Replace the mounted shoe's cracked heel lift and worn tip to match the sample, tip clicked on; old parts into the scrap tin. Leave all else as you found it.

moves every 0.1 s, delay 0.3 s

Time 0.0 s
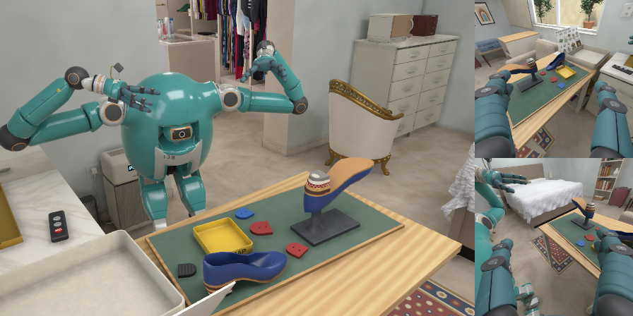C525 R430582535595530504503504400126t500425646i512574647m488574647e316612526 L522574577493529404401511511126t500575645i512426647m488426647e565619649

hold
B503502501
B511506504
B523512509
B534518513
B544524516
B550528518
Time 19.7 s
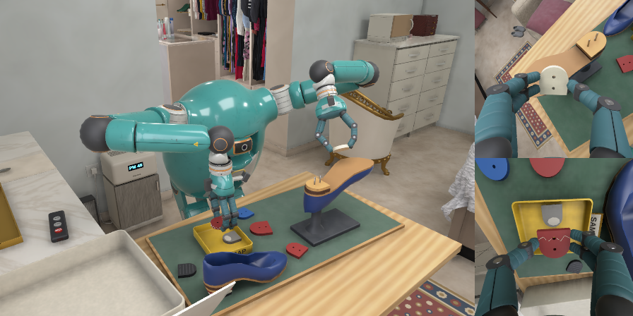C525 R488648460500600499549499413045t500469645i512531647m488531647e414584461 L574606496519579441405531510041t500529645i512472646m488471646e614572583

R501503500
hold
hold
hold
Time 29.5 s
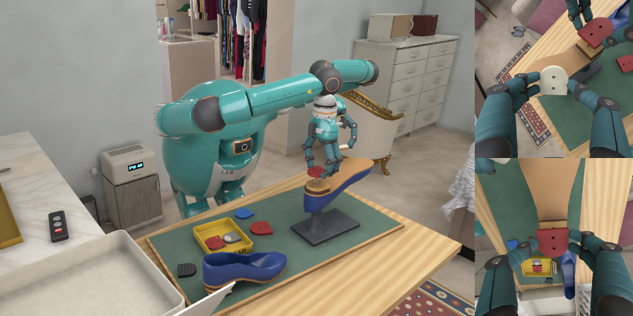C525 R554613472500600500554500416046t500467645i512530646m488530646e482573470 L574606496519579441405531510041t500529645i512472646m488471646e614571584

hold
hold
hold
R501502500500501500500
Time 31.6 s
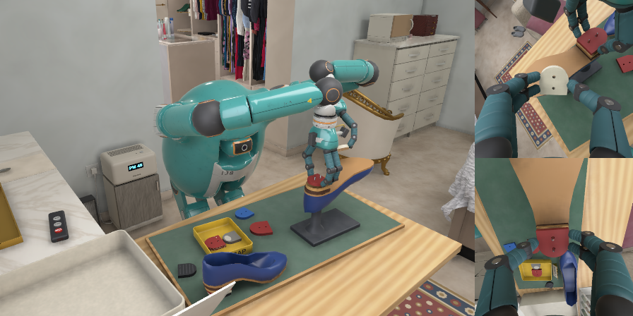C525 R555619472500600500553500415046t500467645i512530646m488530646e482576468 L574606496519578441405531510041t500529645i512472646m488471646e614571584

hold
Rt500506499i500496499m500496499
R500500500t500502500i500499500m500499500
R500499500t500499500i500501500m500501500
R500498500t500498500i500502500m500502500
R500494500t500497500i500503500m500503500 L500499500
R500488500t500497500i500503500m500503500 L500497500
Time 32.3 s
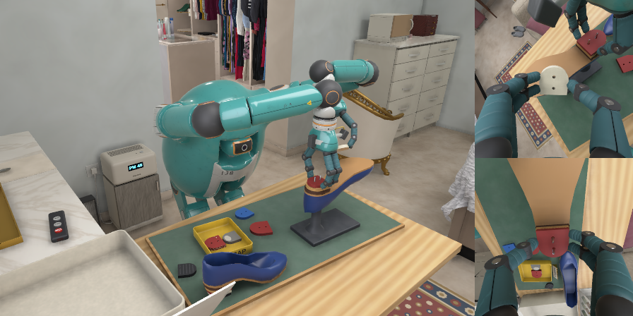C525 R555620472500600500553500415047t500467646i512531646m488530646e482577468 L574606496519578441405531510041t500529645i512472646m488471646e614571584

R500483500t500498500i500504500m500504500 L500495499500501500500
R498481500500499500500 L499494498501502499500
R491484496498494498500 L497493496502503498500
R481488491496488495500 L495492494504504498500
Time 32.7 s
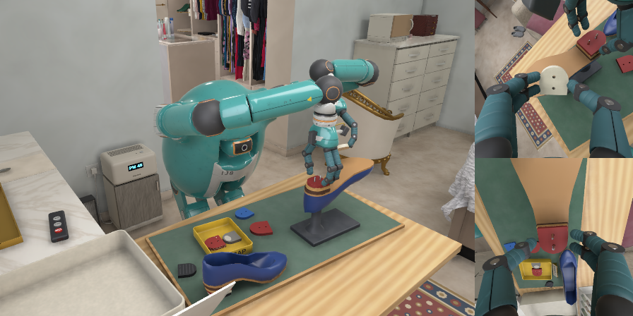C525 R555617472500600500553500415053t500463646i512534646m488533646e482576469 L574605496519579441405531510041t500529645i512472646m488471646e614571584

R470494487491482490500 L493493492505505498500
R462500484486478486500e435501476 L492493490506506498500
R459503483482476486500 L491495489508507497500
R460505484479475488500 L490497488509508497500
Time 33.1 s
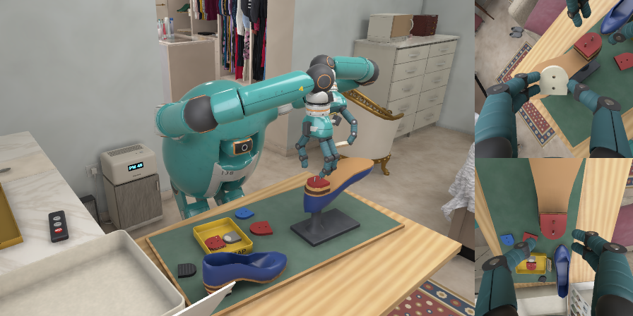C525 R548610469509599493566489425055t500463646i512536646m488536646e471573464 L573602494518581444407533518041t500529645i512472646m488471646e612569579

R462507486477474492500 L490499487510509498500
R462508486475474497500 L490499487511509498500
R462509485477474504500 L491500487511510498500
R462510484480473511500 L491501487511510499500
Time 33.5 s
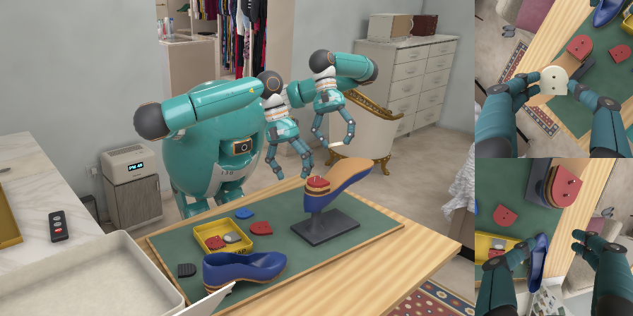C525 R533612462531592475581461456056t500463646i512536646m488536646e448575458 L569600489515586452411533530041t500529645i512472646m488471646e609568572

R463511483484473516500 L491502487511510499500
R464512483487473520500e469500509 L491503487511511499500
R465512484490472522500e474497510 L491504487511511500500
R465513484492471523500 L491505487511510501500
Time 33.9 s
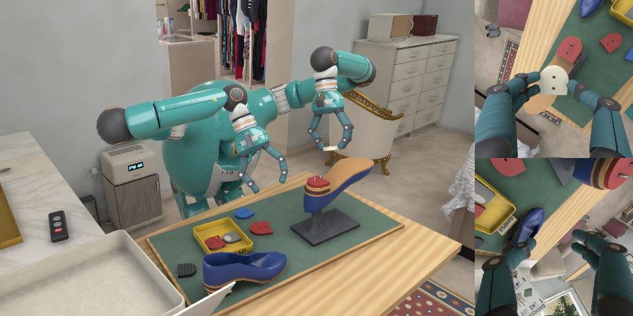C525 R517616455538583460592461505056t500463646i512536646m488536646e426578459 L565601484511593465417528548041t500529645i512472646m488471646e604567562

R465514483493471522500 L491506488510510501500
R465516483494471522500 L492506488510510501500
R466517484497470521500 L493507489509510501500
R467519484500470521500 L493508490507509501500
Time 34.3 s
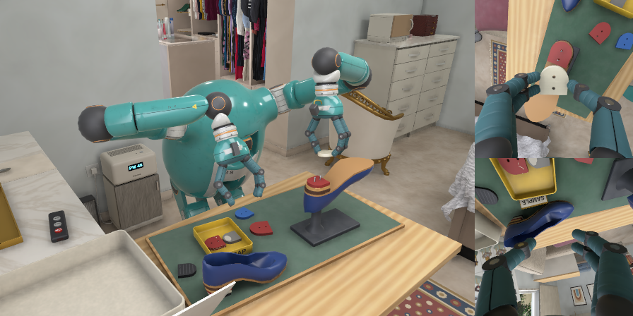C525 R499622447527588461586497552056t500463646i512536646m488536646e410579464 L560603478506598481427517566041t500529645i512472646m488471646e595567549

R467520483504470520500 L493508491506508501500
R468523483508470519500 L494509492506507501500
R468527484511470517500 L496510494505506501500
R469531484512469514500 L497510494503506501500
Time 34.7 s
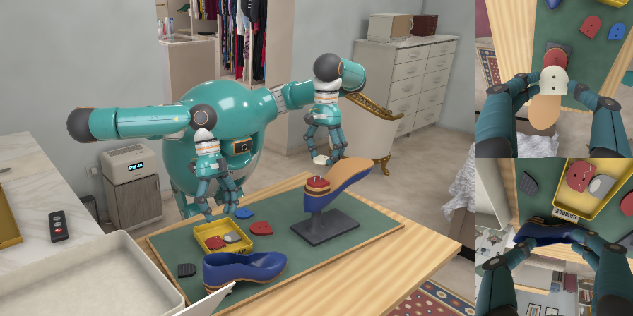C525 R487629441516593468557518580056t500463646i512536646m488536646e404580467 L558606475502600492436508576041t500529645i512472646m488471646e590569543

R473534486512471510500 L498509496502505501500
R477537488511475507500 L498508497502503500500
R484535492508480505500 L499507498501502500500
R491531495505485503500 L499506499500502500500
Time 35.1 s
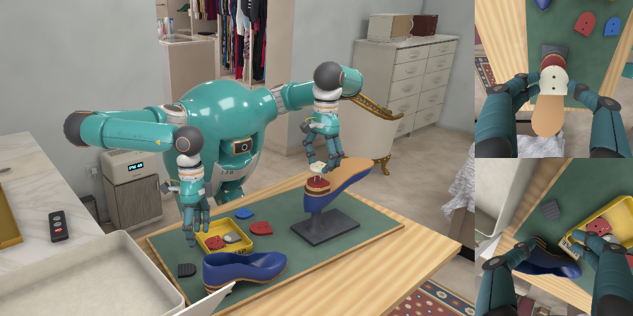C525 R472643433504599491508509599056t500463646i512536646m488536646e401584468 L556611472500600499444501583041t500529645i512472646m488471646e585572538

R496521498503491501500e502504498 L500504500
R499512500501496500500e500500500
R500506500500498500500e500500500 L500501500
hold
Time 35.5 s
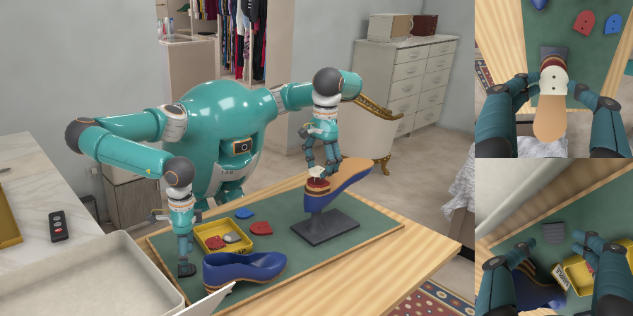C525 R467656431500600500485500599056t500463646i512536646m488536646e402588466 L555613471500600500446500584041t500529645i512472646m488471646e585574537

hold
R500500500
hold
hold
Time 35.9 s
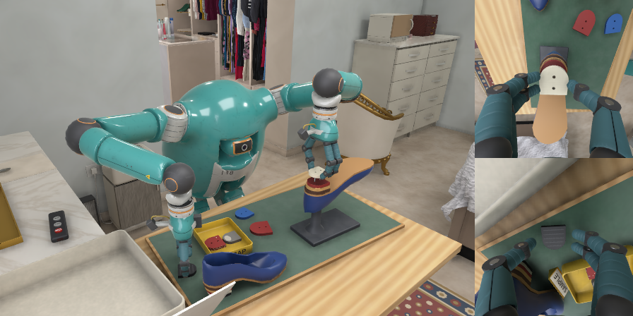C525 R467658431500600500483500599056t500463646i512536646m488536646e402588466 L555614471500600499446501584041t500529645i512472646m488471646e585574537

hold
R501501500 L501502500
L501503501
R502501500 L500503501
R502501500 L500503500
R502501500501500500500 L500503499
R501502500 L500503500
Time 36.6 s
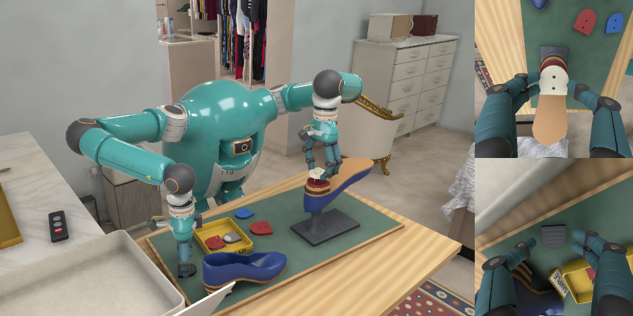C525 R467658431500600500483500599056t500463646i512536646m488536646e402588466 L556614472500600499446501584041t500529645i512472646m488471646e585574537

R500504500 L500502500
R500505501 L500503500
R500505501 L500504500
R500504500 L500504500
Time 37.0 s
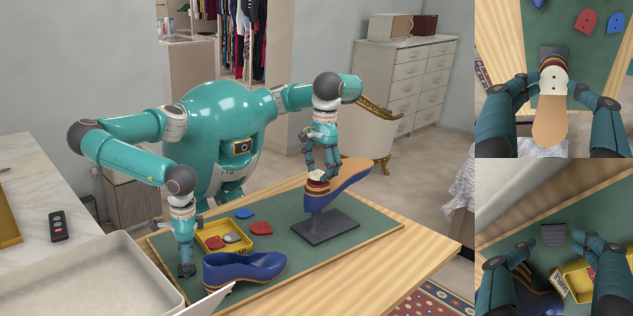C525 R468659431500600501483499599056t500463646i512536646m488536646e403588465 L556616472500600499446501584041t500529645i512472646m488471646e586575537

R500504500 L500504500
R500505500 L500504500
R500505500 L500504500
R500504500 L500503500
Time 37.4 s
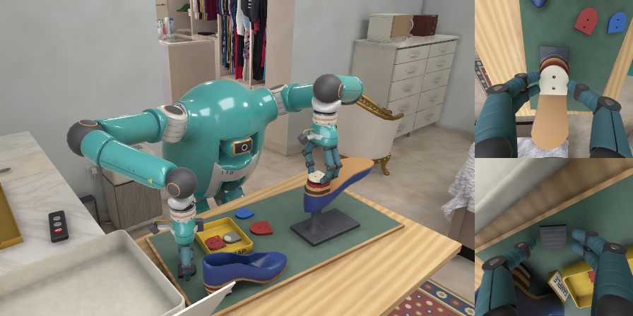C525 R468661431500600501483499599056t500463646i512536646m488536646e403589465 L556617471500600499446501584041t500529645i512472646m488471646e586576537

hold
hold
R500502500t500504500i500496500m500496500 Lt500491498i500506499m500508498
R500503500t500512500i500488500m500488500 L500499500t500497500i500502500m500503500
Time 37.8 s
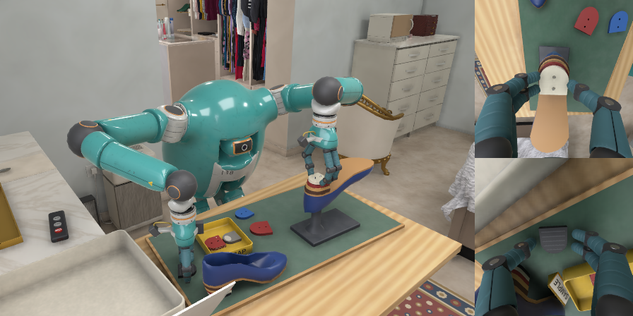C525 R468662431500600501484499599055t500463645i512536646m488536646e403589465 L556619472500600499446501584041t500529645i512472646m488471646e586576537

Lt500501500i500499500m500499500
Rt500512500i500488500m500488500 L500498500t500502500i500498500m500498500
Rt500504499i500498500m500499500 L500494500t500503500i500497500m500497500
R499503501t500507498i500497499m500499499 L500489500t500504500i500496500m500496500
R499498501t500509498i500497499m500498499 L500484500t500509500i500491500m500492500
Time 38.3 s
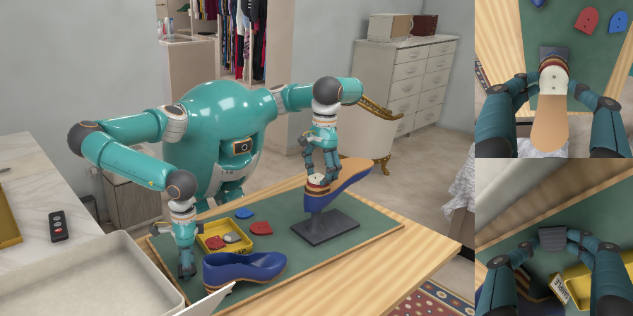C525 R468662431500600501484500599040t500469646i512527647m488526646e403589465 L556618472500600499446501584044t500531646i512470647m488470646e587576537

R499491501t500510498i500495499m500496499 L502480502497499499500m500492500
R501480501499503500500t500508498m500495499 L508480506488495498500e518486521
R504470502498508499500i500493498 L515483512479492497500
R510461506494516498500 L520486516472490496500
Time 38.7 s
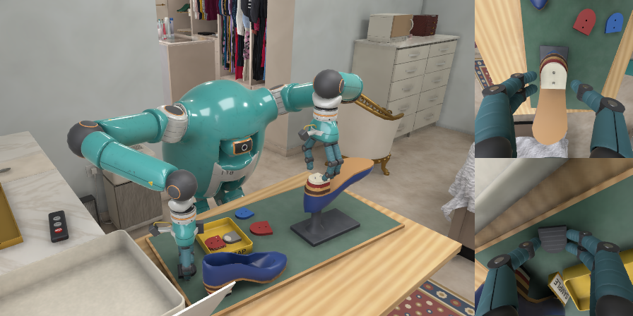C525 R468661431500600501483499599038t500471646i512527647m488526646e403589465 L556613472500600499446501584056t500537646i512464647m488464646e586574538

R516456509490522496500 L523489518468488497500i500499500
R523458512487526492500 L527491521471486499500
R528463514487529489500 L531492524477484501500
R530469516488530486500e504489501 L537492526485480503500
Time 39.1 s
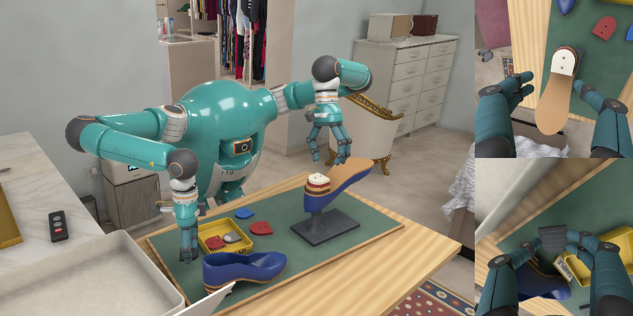C525 R471648433502600494500506600038t500472646i512527646m488526646e402586466 L563606476508594466437531571063t500541646i512461646m488460646e597570551

R531473516490531484500 L543494529492476505500
R532476516493531482500 L544497529497477506500
R533479516496531480500 L541501526499479505500
R533481516500530479500 L533506521498484504500e507502530
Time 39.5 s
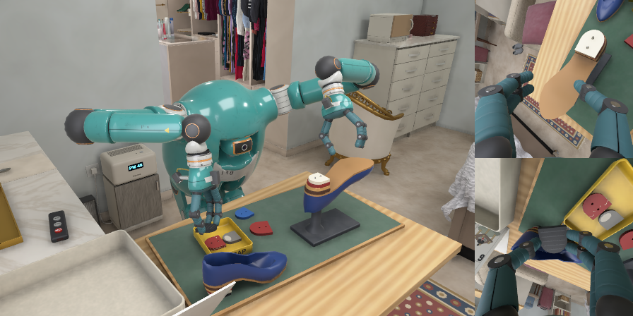C525 R484631439513595471549519585038t500472646i512527646m488526646e403581467 L580601488521580443419547535063t500541646i512460646m488460646e613572578

R534483517504530479500 L525510516496489502500
R535484517506530478500 L515510510496494501500
R535486517508529478500 L507510504498497501500
R535487516509528478500 L502506501
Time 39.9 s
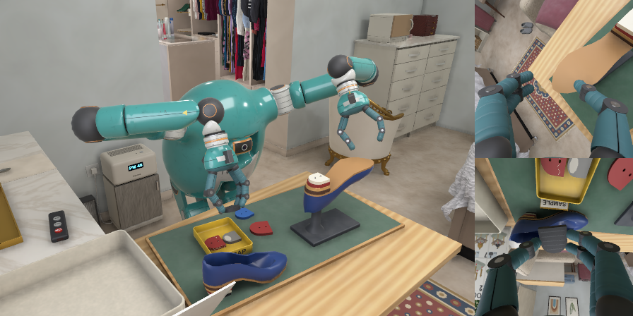C525 R497623445524589462581504559038t500472646i512527646m488526646e408579465 L593603497529579446410542514063t500541646i512460646m488460646e615573588

R535489516510528478500
R536490517514528480500e531496493
R538490517518528484500e537495493
R538491517521527491500e548493495
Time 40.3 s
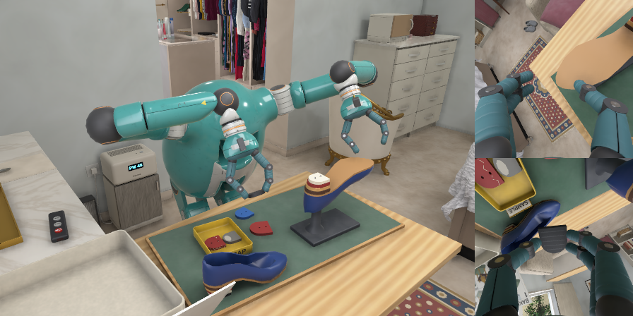C525 R512617453534585460594471519038t500472646i512527646m488526646e419578461 L596606499530578445409542509063t500541646i512460646m488460646e616574594

R538492516524526498500
R538493515525526504500
R538494515524526509500
R538496516520524512500
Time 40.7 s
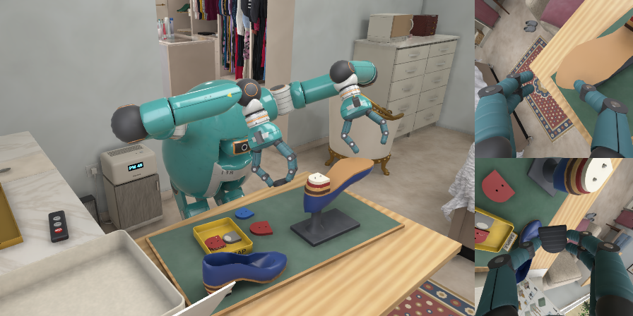C525 R530613461533590472584458464038t500472646i512527646m488526646e441576458 L596606499530578445410542509063t500541646i512460646m488460646e616575594

R537498515516522513500
R532501513511519511500
R526503511507515508500
R517504507503510505500
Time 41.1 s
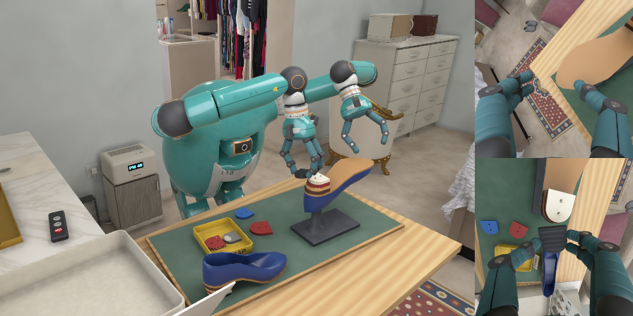C525 R544611468513599491571485431038t500472646i512527646m488526646e462574461 L596606499530578445410542509063t500541646i512460646m488460646e616575593

R509504503501506502500e511498507
R503503501500504500500
R501502500500502500500
R501501500
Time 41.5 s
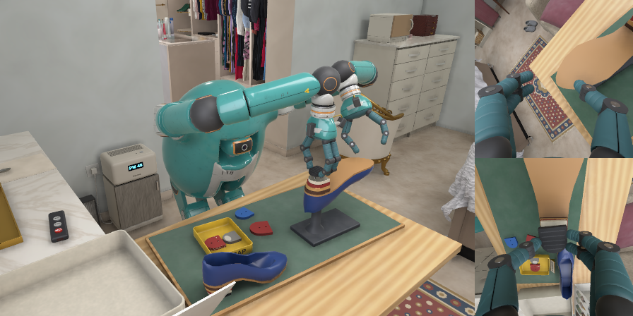C525 R553612472500600500556499417038t500472646i512527646m488526646e481573469 L596606499530578445410542509063t500541646i512460646m488460646e616575593

hold
hold
hold
R499500500500502500500
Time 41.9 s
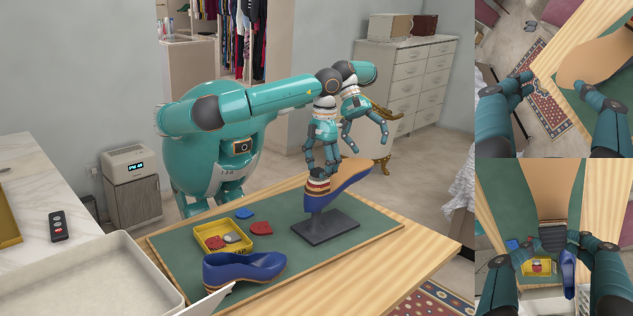C525 R554613472500600500554500416038t500472646i512527646m488526646e482573470 L596606499530578445410542509063t500541646i512460646m488460646e616574594

R499502499500504500500
R499503499500504500500
R500503500500503500500
R500502500
R500503500
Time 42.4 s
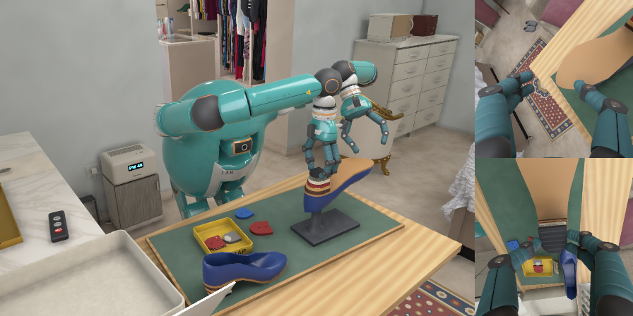C525 R554614472500600500551500414038t500472646i512527646m488526646e482573469 L596606499530578445410542509063t500541646i512460646m488460646e616574594

R500503500
R500503500
R500503500
R500504500
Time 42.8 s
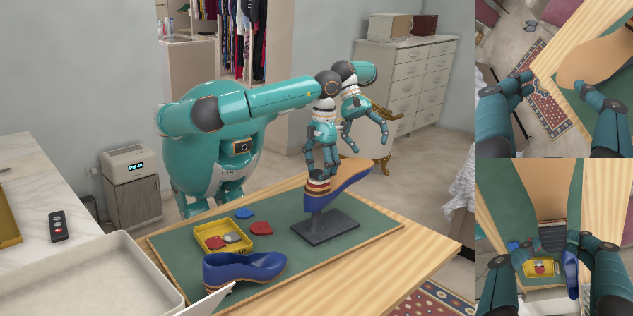C525 R554615472500600500549500413038t500472646i512527646m488526646e481574469 L596606499530578445410542509063t500541646i512460646m488460646e616574594

R500503500
R500500500
hold
hold
hold
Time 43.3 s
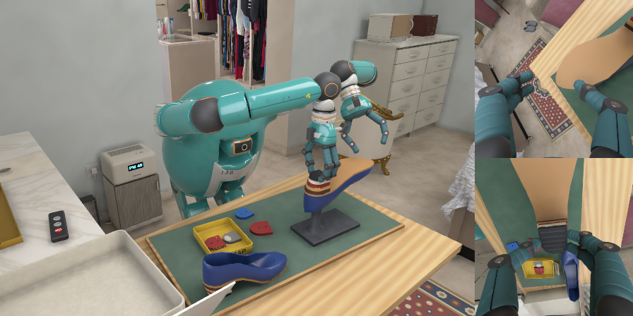C525 R554615472500600500549500413038t500472645i512527646m488526646e481574469 L596606499530578445410542509063t500541646i512460646m488460646e616574594

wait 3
R500502500t500515496i500488497m500488497
R499503500t500526490i500479493m500480493
R499506500t500533485i500473490m500474490
R500510500
R500513500t500532486
R500516499
R500517499t500532486i500474492m500475492
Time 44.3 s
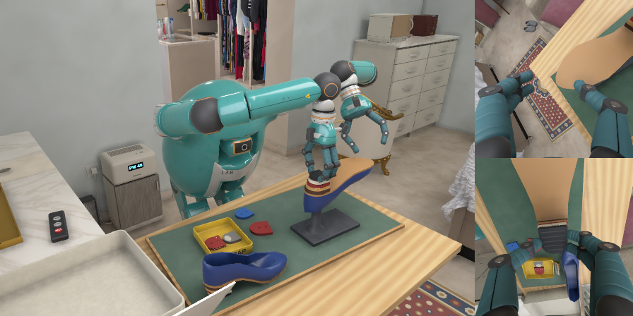C525 R554616472500600500550499413035t500473645i512526646m488525646e481574468 L596606499530578445410542509063t500541646i512460646m488460646e616574594

hold
R500512499
R500507499
R500503499
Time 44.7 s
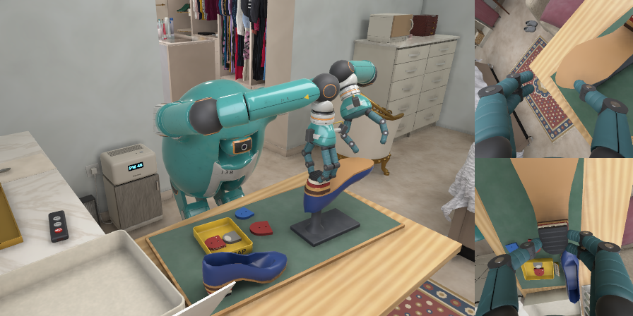C525 R554617472501600499550499413035t500474644i512527646m488525645e481575468 L596606499530578445410542509063t500541646i512460646m488460646e616574594

R500500499
R500498499
R500498499
Rt500527489i500478493m500479493
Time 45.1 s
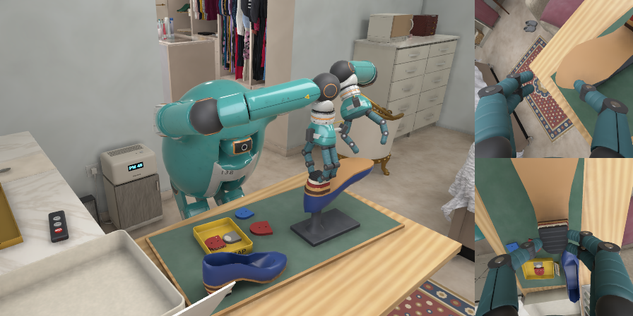C525 R554616472501600499550499413035t500474644i512527646m488525646e481575468 L596606499530578445410542509063t500541646i512460646m488460646e616575594

Rt500526490m500480494
Rt500530487i500476492m500478492
Rt500533485i500474491m500475491
Rt500525490i500480494m500481494
R500498499t500509498i500493499m500493499
Rt500499500i500501500m500501500
R500497500t500498500i500502500m500502500
R500497500t500498500i500503500m500503500
R500494500t500497500i500504500m500504500
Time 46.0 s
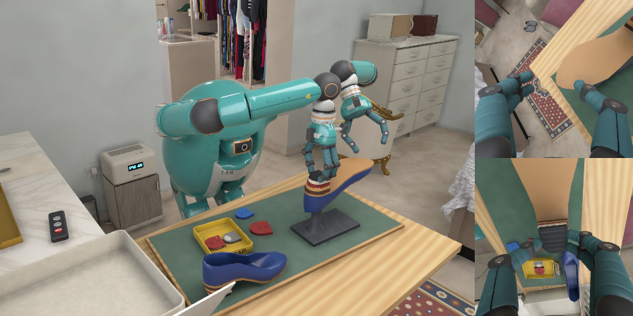C525 R554616472500600500550500413036t500473645i512527646m488525646e481575468 L596606499530578445410542509063t500541646i512460646m488460646e616574594

R499490500t500491500i500509500m500511500
R497485499499501498500t500491500
R494483497497503495500i500506500
R488484494492505487500
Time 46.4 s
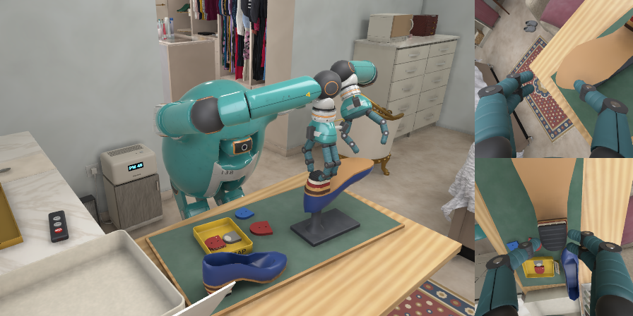C525 R554614472500600500549500413042t500470645i512530646m488528646e481574469 L596606499530578445410542509063t500541646i512460646m488460646e616574594

R482486490487508480500e448491482
R476489487485510475500
R473491486485512473500
R469493484488514476500
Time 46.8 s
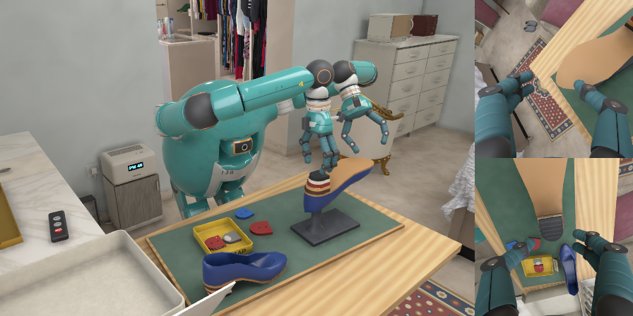C525 R551607470510599494545490411059t500461645i512537646m488538646e475571467 L597606499530578445409542509063t500541646i512460646m488460646e616574594

R466493482493516481500
R461494477499520487500
R456496473503523492500e457502503
R457499472504523495500e462501505
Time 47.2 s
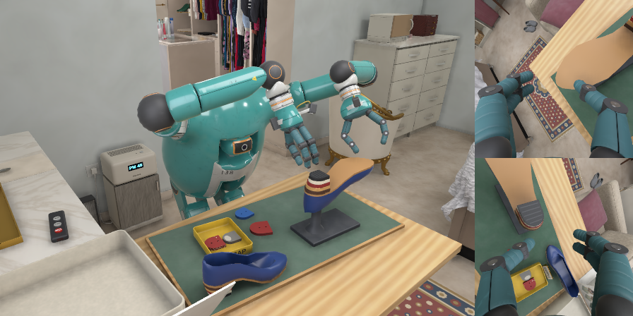C525 R539602462543584467515457411060t500461645i512538646m488538646e442571459 L596606499530578445410542509063t500541646i512460646m488460646e616574594

R461503475503520496500e467502506
R468507480502515496500
R476510485500510496500
R486511491500506496500
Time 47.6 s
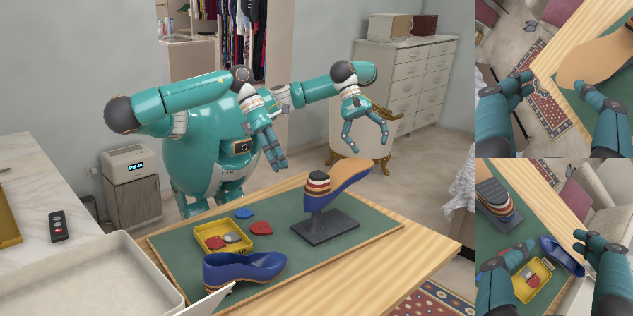C525 R523601452541580456484459410060t500461645i512538646m488538646e429572461 L596606499530578445410542509063t500541646i512460646m488460646e616574594

R494509496
R498505498
R500502500500500500500
hold
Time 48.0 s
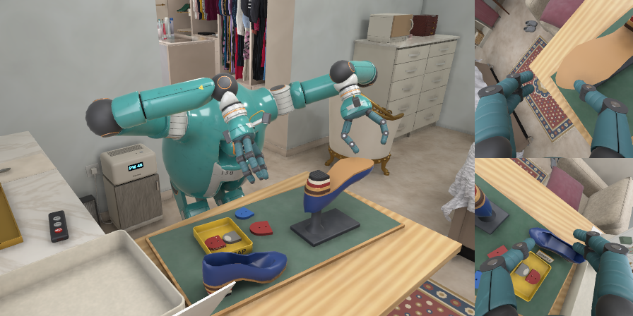C525 R512605445539578451467462414060t500461645i512538646m488538646e418574462 L596606499530578445410542509063t500541646i512460646m488460646e616575594

hold
hold
hold
hold
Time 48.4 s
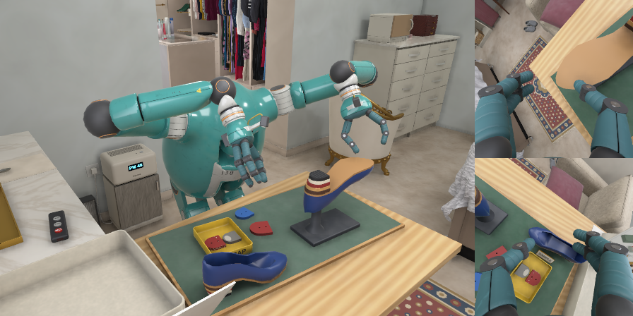C525 R512606445539578451466462414060t500461645i512538646m488538646e417575463 L596606499530578445410542509063t500541646i512460646m488460646e616575594

hold
hold
hold
hold
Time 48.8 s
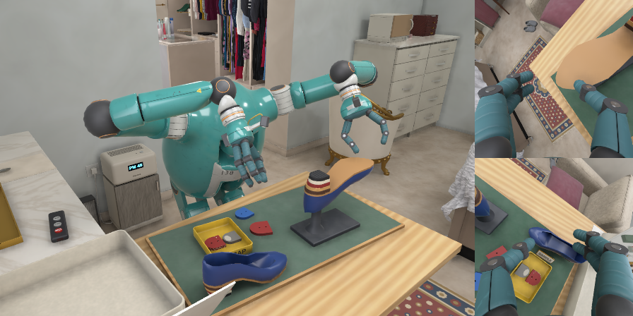C525 R512606445539578451466462414060t500461645i512538646m488538646e417575463 L596606499530578445410542509063t500541646i512460646m488460646e616575594

hold
hold
hold
hold
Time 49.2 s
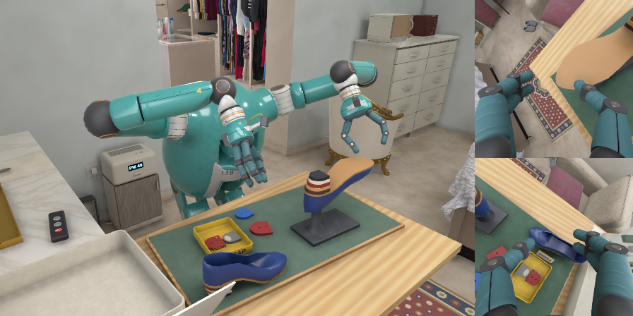C525 R512606445539578451466462414060t500461645i512538646m488538646e417575463 L596606499530578445410542509063t500541646i512460646m488460646e616575594

done
